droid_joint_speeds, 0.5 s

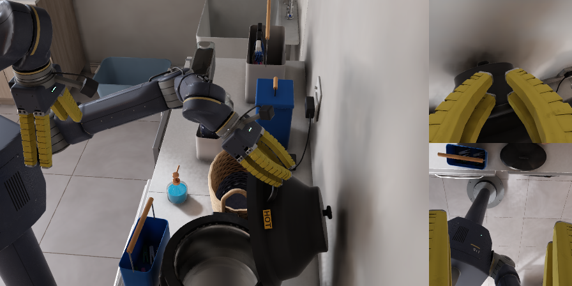R joints 157 0 -124 53 -80 148 143, 447 0 689, 0 0 -100, 39 -92 0, 110. L joints 114 34 -80 76 -148 97 29, 810 286 551, 81 11 -57, 24 -96 15, 14. Camera 1090 -393 1282, -43 62 -66, 83 55 -2

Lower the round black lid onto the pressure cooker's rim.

[0.00, 0.00, 0.00, 0.00, 0.00, 0.00, 0.00, 0.00, 0.20, 0.08, -0.24, 0.66, -0.06, 0.40, 0.43, 0.89]
